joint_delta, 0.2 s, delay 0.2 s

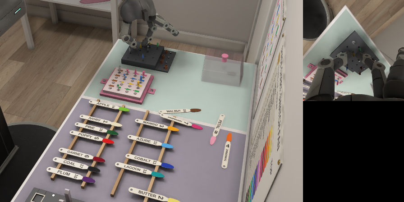R joints -36 34 -8 114 4 32 -33, 505 252 53, 6 5 -100, 72 69 8, 11, tips 0 -18 176, 30 125 157, 0 16 178, -30 124 157. Torso joints 759. Base. Camera 799 -741 739, -18 71 -68, 96 26 3

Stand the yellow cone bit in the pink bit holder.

R501499501501500499499489t500505500i500500500m500494500r500500500
